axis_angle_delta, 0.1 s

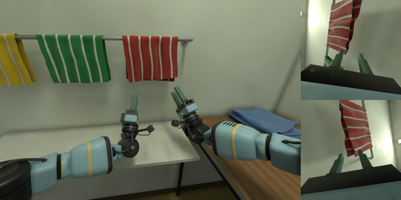R 775 -119 243, 62 41 67, -71 -8 70, 45. L 749 69 216, 73 -8 68, 68 8 -73, 45. Base. Head 0 22. Camera 246 0 415, 93 0 -37, 0 -100 0

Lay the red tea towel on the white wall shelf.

right position: 0.0 -0.1 0.0
left position: 0.1 0.0 0.1; rotation: 0.64 -0.69 -0.34 1.3
base: 0.0 0.0 0.0
head: 0.1 0.0
